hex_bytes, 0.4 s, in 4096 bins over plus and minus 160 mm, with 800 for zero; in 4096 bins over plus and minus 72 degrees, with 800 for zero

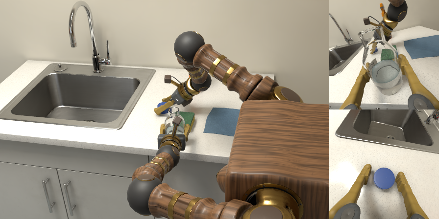R -64 904 1527, -71 63 30, 40 0 92, 63. L -18 869 1307, 12 17 98, 99 0 -12, 68. Camera 927, -3 52 86, 100 6 0

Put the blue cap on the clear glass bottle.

7F4800801800800800A808008008008008008006AB
